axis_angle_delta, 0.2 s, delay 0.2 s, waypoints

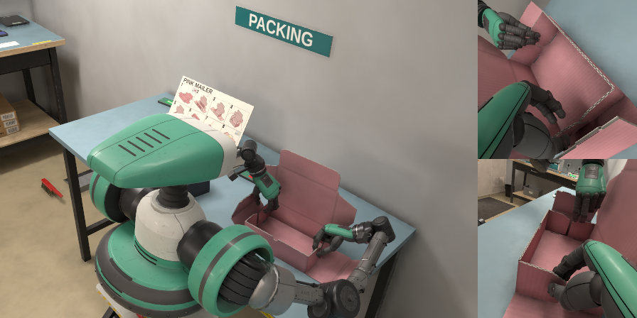R 494 -147 905, -40 24 -89, 0 97 26, 0, tips 16 43 123, 21 54 125, 6 54 126, -10 43 56, -22 42 51. L 497 102 939, 17 24 -96, -12 97 22, 23, tips 14 -27 124, 23 -65 125, 4 -65 125, -10 -42 59, -22 -41 53. Base. Camera -465 -665 1911, 62 57 -54, 71 -70 6

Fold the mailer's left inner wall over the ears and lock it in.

right position: -0.1 0.1 -0.5; rotation: -0.65 0.71 -0.28 0.4; thumb: -0.1 2.8 -1.5; index: -0.1 -1.8 -0.8; middle: -0.2 -1.9 -1.3; ring: 0.0 0.0 0.0; little: 0.0 0.0 0.1
left position: -1.9 0.9 6.3; rotation: -0.97 0.25 0.03 15.7; gripper: 2.9; thumb: 0.0 0.3 0.0; index: 0.0 -0.4 0.0; middle: 0.1 -0.4 0.0; ring: 0.0 0.1 0.5; little: 0.0 0.1 0.5
base: 0.0 0.0 0.0
